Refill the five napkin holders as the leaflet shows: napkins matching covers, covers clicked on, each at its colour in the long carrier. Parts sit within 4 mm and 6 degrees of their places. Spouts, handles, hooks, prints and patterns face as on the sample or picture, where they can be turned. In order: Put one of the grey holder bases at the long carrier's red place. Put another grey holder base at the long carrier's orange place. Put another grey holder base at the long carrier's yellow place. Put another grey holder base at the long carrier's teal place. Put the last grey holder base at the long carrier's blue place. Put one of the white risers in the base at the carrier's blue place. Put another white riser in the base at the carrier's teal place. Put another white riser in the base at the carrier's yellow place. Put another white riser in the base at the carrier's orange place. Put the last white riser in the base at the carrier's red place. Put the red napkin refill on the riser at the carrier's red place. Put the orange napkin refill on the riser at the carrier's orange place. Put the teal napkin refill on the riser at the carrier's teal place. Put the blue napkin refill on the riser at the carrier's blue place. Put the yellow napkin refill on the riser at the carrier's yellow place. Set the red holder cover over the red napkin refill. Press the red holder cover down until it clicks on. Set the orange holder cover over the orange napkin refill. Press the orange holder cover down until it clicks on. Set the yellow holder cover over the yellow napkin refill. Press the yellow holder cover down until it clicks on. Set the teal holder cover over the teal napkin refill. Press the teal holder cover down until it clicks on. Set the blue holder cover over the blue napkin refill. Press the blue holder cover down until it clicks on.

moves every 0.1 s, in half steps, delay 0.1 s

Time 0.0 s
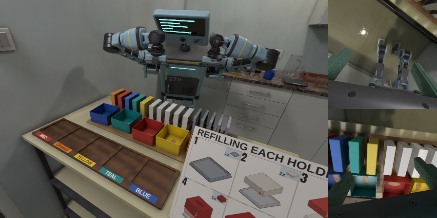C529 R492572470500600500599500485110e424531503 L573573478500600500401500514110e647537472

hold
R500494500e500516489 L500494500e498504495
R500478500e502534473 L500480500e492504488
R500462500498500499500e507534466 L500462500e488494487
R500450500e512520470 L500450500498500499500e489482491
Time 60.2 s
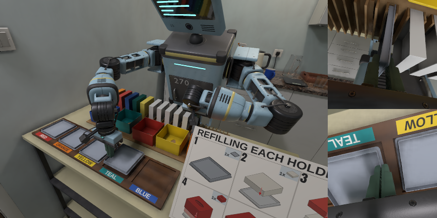C529 R449627370499600500412499547001e437554444 L549604422530577557411500546013e605566364

R498518499 L502400501
R498512499 L502392501501500498500e488436493
R500506500 L495400496501496496500e487438495
R500504500500500500512 L487418490501490492500
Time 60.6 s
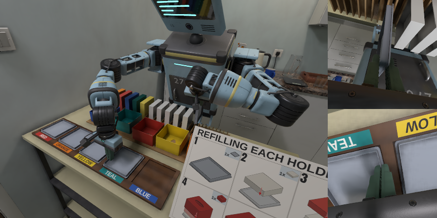C529 R448631370498600501412498547001e438556443 L550584422530577557411501546012e603554363

L478446480501480487500
L470470473500472483500
L466484467501468481500
L464486466500466478500
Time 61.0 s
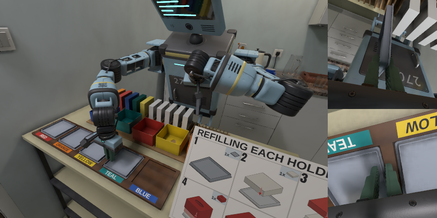C529 R448631370498600501412498547013e438556443 L545571418529574561406509533012e601547362

L464486466500466478500
R500498500 L461488467499466480500
R500488500 L462488465499466480500
R500474500 L462488465499466480500
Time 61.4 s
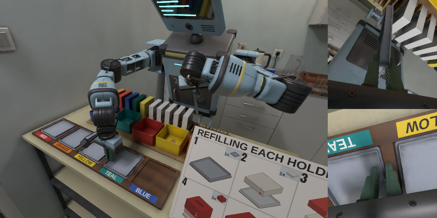C529 R448631370498600501412498547013e438556443 L537568411524570568403524509012e599544362

R500452500 L464488466499466480500
R500432500 L463488468499466480500
R500414500 L462488465499466480500
R502406501 L462492465499466480500
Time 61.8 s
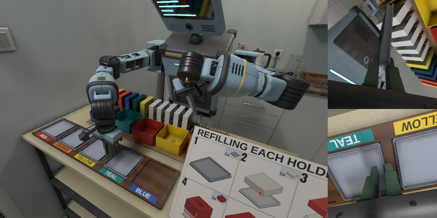C529 R448621370498600501412498547013e436551444 L529565403516567572409538484012e596541363

R508402507494500500500 L462498465501466481500
R517402516486500498500 L462502465502466479500e481484503
R534406529475500497500 L462504465500468478500e479484504
R549410539467500495500 L462502465497468480500
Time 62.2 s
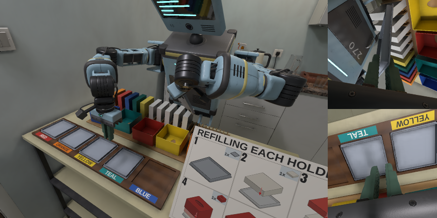C529 R450601372498600496412501547013e432541449 L521565396507565576423552463012e593539363

R553414545465500497500 L462504465499466480500
R557416545462500498503e462462569 L462504465499466480500
R557424545460500497500e468466563 L463506464499466480500
R557432547461500495500 L463506464500466478500
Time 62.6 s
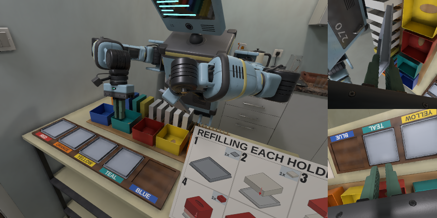C529 R462582381500595470412514545014e422532463 L513565388498565576443562446012e588537364

R557438545462500498500 L460504465499466480500
R556446542464500498500 L460506465499466480500
R548464526467498497500 L463504464499466480500
R534484507470498499500 L464504462500468478500
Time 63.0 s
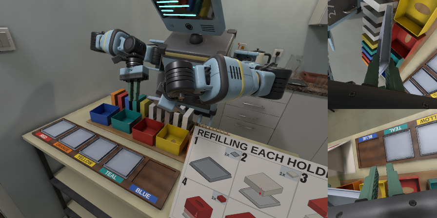C529 R474568390501583444412528539016e418528474 L505567380489566574469568434012e583535366

R518506488479500498500 L465502464499468480500
R507518477486500498500 L466500467500470483500
R503518482492500499500 L476500475501478487500
R501508492 L484500485499486491500
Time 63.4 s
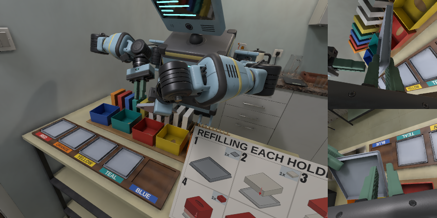C529 R479568389502572430412535533016e417531474 L497567372482569570495571430012e576534368

hold
hold
hold
hold
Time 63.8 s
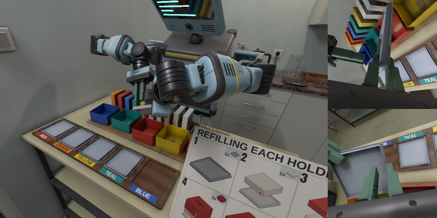C529 R479569388503571429412536533016e417532474 L495567370480570569502571429012e574534369

R500508494503498499500
R499516487504498500500 L500500500
R499524480507498499500e506502485
R501528477505496498500e506504485
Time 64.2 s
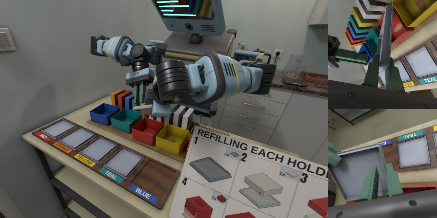C529 R479571386503572431412535533016e417532473 L495567370480570569502571429012e574534369

R500526478503498499500 Le497492501
R500522483
R500510489500500500500
hold
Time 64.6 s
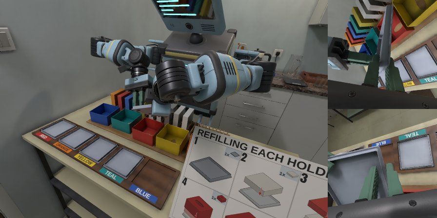C529 R479576382505574433412535532016e418533470 L495567370480570569502571429012e574533369

R501500498
R500500500500500500484
R500500500
hold
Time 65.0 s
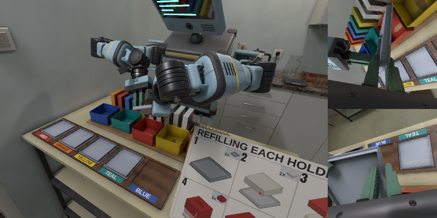C529 R479577381505574433412535532006e418534469 L495567370480570569502571429012e574533369

hold
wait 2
L500500500502500501510
hold
hold
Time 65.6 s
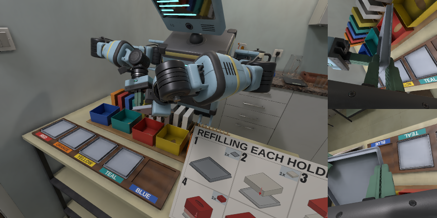C529 R479577381505574433412535532001e418534469 L495567370480570569503571429018e574533369

L500500500500500500500
L500496496
L503488488
L508474475
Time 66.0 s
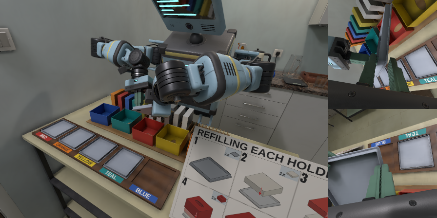C529 R479577381505574433412535532001e418534469 L495566370480569569503571430022e573533369

L516462461
L528460453
L544470451
R500504494502500501500 L552484456
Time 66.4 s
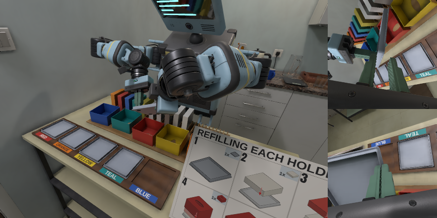C529 R479577381505574433412535532001e418534469 L500559361480569569503571430022e570531371

R502510486508500501500 L550494466
R504520474517500500500 L536498480
R506532457527500502500 L516500491
R507544445535500503500
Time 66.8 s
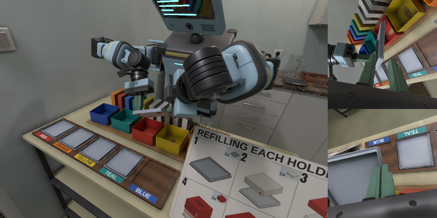C529 R479580377505580440412532535001e420534465 L509557355480569569503571430022e575530369

R509550441540502503500
R509556441540502503500
R509562441538500502500
R506566442536500502500
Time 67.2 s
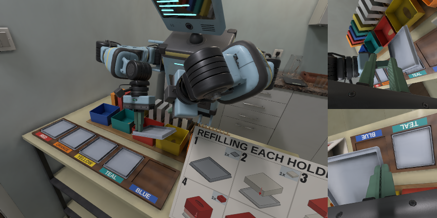C529 R481591364502594465412518543001e433535448 L509557355480569569503571430022e575530369

R506562448533502503500
R505562457529502503500
R502568468523500503500
R500576478519500501500
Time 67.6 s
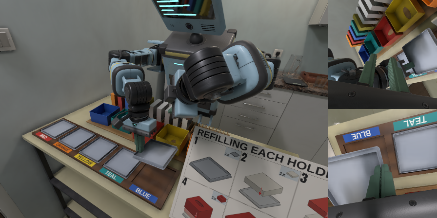C529 R482605354501599489412506546001e451543433 L509557355480569569503571430022e575530369

R498578488514502502500
R499576497510502502500
R497560501
R497540501502500501500
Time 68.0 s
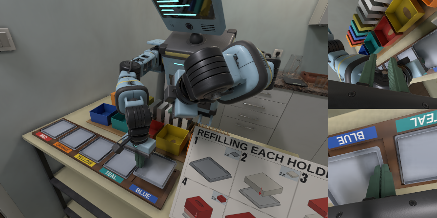C529 R482621353500600499412501547001e464553427 L509557355480569569503571430022e575530369

R498518499502500501500
hold
R500500500
R500500500
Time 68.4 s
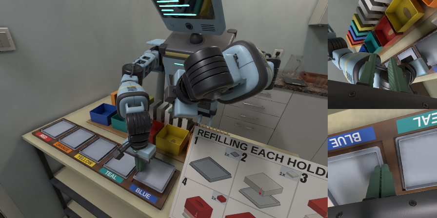C529 R482625353500600500412500547001e467556427 L509557355480569569503571430022e575530369

hold
hold
R497508501 L501502507499504504500
R494516500 L506506517500510506500
R494522500 L511510530499520513500
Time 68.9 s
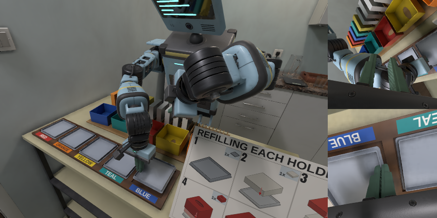C529 R482626353500600500412500547001e467557427 L509558356481569569500571429022e576530369

R496522499 L517512543501528518515e539504488
R500518500 L520514551501532520500
R500512500501500503500 L521516554501532520500
R500506500 L521516554502532522500
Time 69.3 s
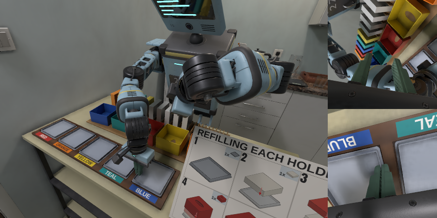C529 R481630352500600500412500547001e468559427 L513561366487567573477569432037e584531366

R500502500500500500512 L521518554502534522500
L521516554500534522500
L520516553501534520500
L520518553501532520500
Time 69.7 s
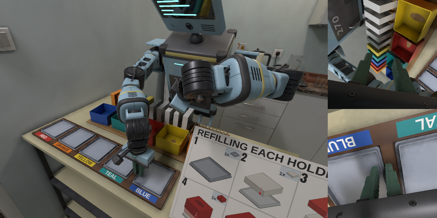C529 R481631353499600501412499547013e469560426 L517564377495565576450564442037e591536364

L521520554503532520500e517514496
L522520552503534520500
R500498500 L520522551500534522500
R500490500 L520528551500532522500
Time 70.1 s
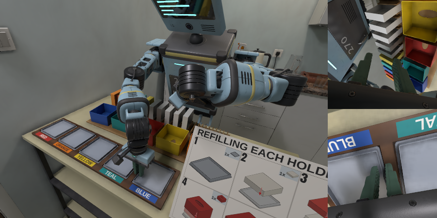C529 R481631352499600501412499547013e468560426 L522569389504564577428555458037e594539363

R500476500 L522532552501532520500
R500452500 L520536551501534520500
R500432500 L520536553502534522500
R500414500 L520538553502534522500
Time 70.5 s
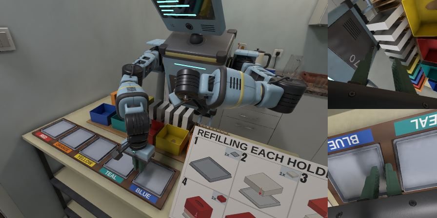C529 R481623352499600500412499547013e467557427 L526576400513565575412542479037e596545363

R497404503 L520538551501532520500
R488404508 L520536551501532520500e496520500
R473414513 L520538551501534520500e496520500
R456434523 L518538551500534522500
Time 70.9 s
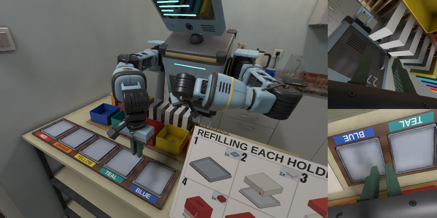C529 R479603354499600500412499547013e462546428 L531584412521567571404528502037e595550363

R446450528 L519538549500532522500
R459472522 L518538546501532520500
R481488510500498500500 L515538538501532520500
R495498502 L510536523501532520500
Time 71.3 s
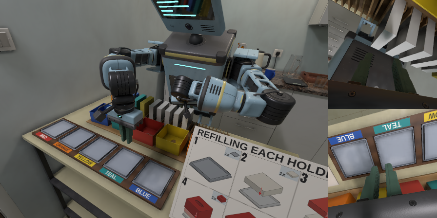C529 R470594358499600500412499547013e452539433 L535592422527571565404513526037e593556363

L506534511501530520500
L503528503500524515500
L501518498501516509500
L501508498
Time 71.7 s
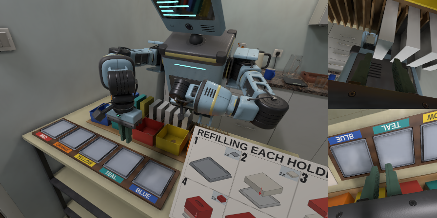C529 R470594358499600500411499547013e452539433 L536598424531574560411501545037e591561364

hold
hold
hold
R502492505501504496500 L500516500499500502500
R504480512505510493500 L500532500497500501500
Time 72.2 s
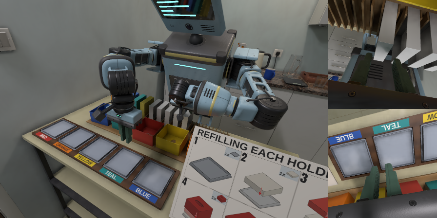C529 R470594358499600500411499547013e452539433 L536599424531574559411500547037e591562365

R505460519509518489500 L501540503
R508444527511524483540 L499540502
R509436532513528479540 L500532500
R508432533513530479540e481474516 L500522500
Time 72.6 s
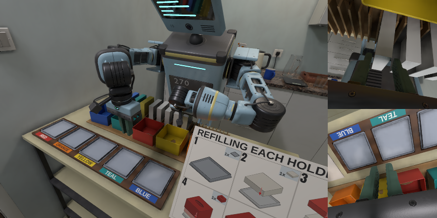C529 R471586362508600505418503557021e450537434 L536607424531575559412500547037e591566365

R509430532513532479540e480474518
R511432532515530478540e482476519 L500504500500500500487e503494499
R511436532515530478540
R509436532513530477531
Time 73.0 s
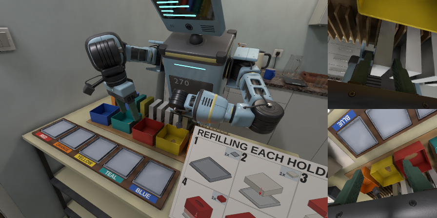C529 R473572369525596511434509575079e445531438 L536610425531575559412500547037e591567366

R509446532515530478500
R509448532513530477500
R511450532513530477500
R510450530515530480500 L500496500
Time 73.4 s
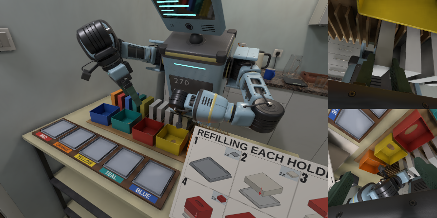C529 R476559376543589512455510589110e440529443 L536610424531575559412500547028e591566366

R510450528515530480500 L500484500500500500495
R510454528513530477500 L500468500
R516468526513528479500 L500442500
R523486518512526481500 L502418501
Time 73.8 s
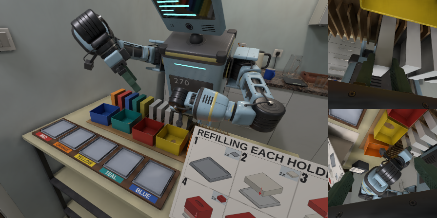C529 R478549382559580509478506597110e433528450 L536606424531575559412500547028e591565365

R530506510511522483500 L503400499500500500500
R531518504508518486500 L499392497
R522516500504510491500 L493398486502496505500
R507508499501504496500 L483410474506492513500
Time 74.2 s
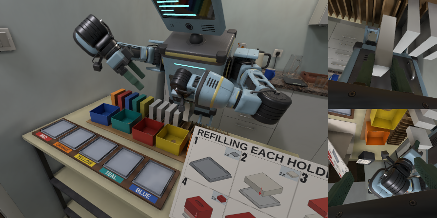C529 R484549385570572503495500600110e428532455 L536586424530575558411500546028e590554364

L473424455506486522500e526466495
L464436440508482529500e532476496
L459444432508480533500e538488496
L455448430508480533500
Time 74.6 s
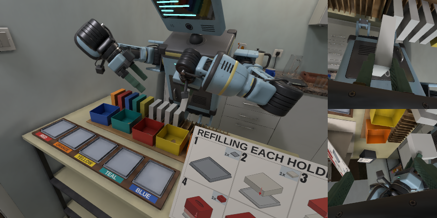C529 R485550385571570503497500600110e427533455 L530569415513576564408485537028e595547363

L455452430508480533500
R500500500 L456458428508478533500
L456464426508478533500
L456468428508480533500
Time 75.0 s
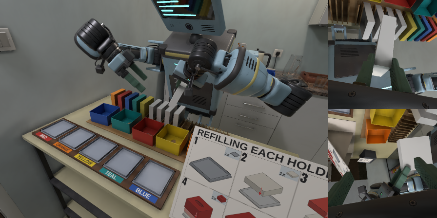C529 R485550385571571503497500600110e427533455 L521559400485572568411460522028e601547362

L456470428506480533500
L459470432507478531500e511508500
L463470438507480526500e506504500
L470472447506484524500e500506500
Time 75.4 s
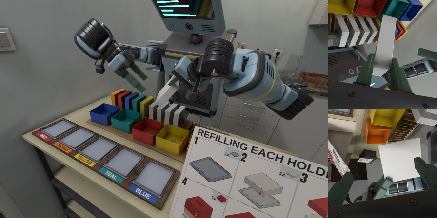C529 R485550385571571503497500600110e427533455 L511552384458561567421439506028e603550362

L477480465504490517500
L489488480503494510500
L495494491
hold
